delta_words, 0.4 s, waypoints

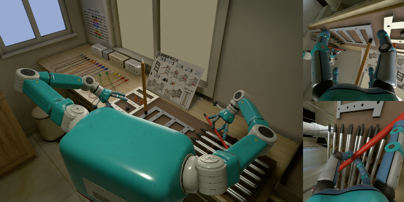R 308 819 814, -59 78 -19, 80 60 2, 5, tips 0 -9 122, 96 0 109, 0 9 123, -97 0 107. L -212 756 966, 75 66 -6, -61 72 34, 126, tips 0 72 123, 73 0 123, 0 -72 123, -73 0 123. Base. Camera 946, -2 61 80, 100 3 0

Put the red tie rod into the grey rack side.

R left 53 up 25 away 9 tipnear 17 cw 22 tipleft 18 close 5t500525479i494500505m500465468r505500504 L right 0t500500500i500500500m500500500r500500500 B500500500
